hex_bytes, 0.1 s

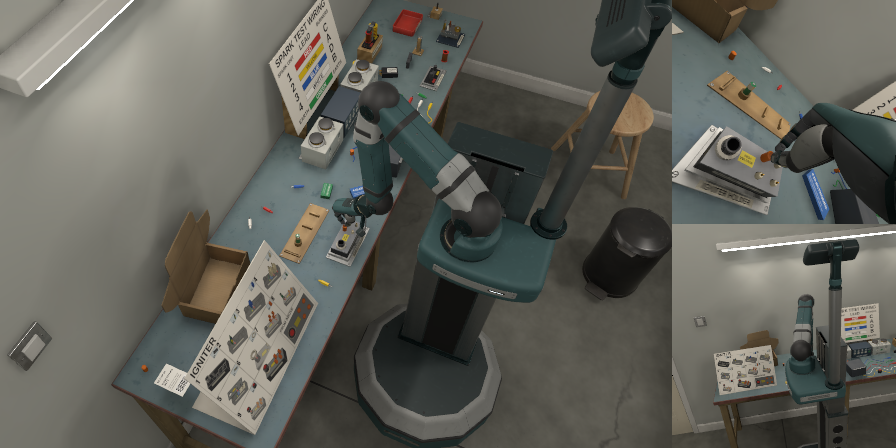R 22 1526 1071, 3 99 10, -82 -3 57, 0, tips 15 39 124, 16 55 126, 7 44 74. Base. Camera 1614, 0 82 57, 100 0 0

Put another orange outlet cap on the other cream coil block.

7EC81779B800800800FDC7FF7B67FB7F883D7FF800800800800800800
